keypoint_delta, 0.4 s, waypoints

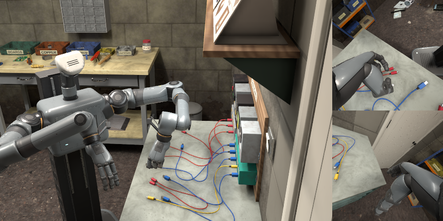R -245 801 1060, 0 100 0, 56 0 -83, 96, tips 17 -13 122, 29 106 123, 6 107 125, -18 107 121. L -68 901 1283, 3 90 43, 43 -40 81, 9, tips 17 -28 108, 26 -64 109, 6 -44 75, -13 -40 66. Base. Camera 1002, -1 45 89, 100 3 0

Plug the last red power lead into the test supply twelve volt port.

R500500500 L495562477485515471488505476t500500500i500500500m500500500r500500499 B500500500
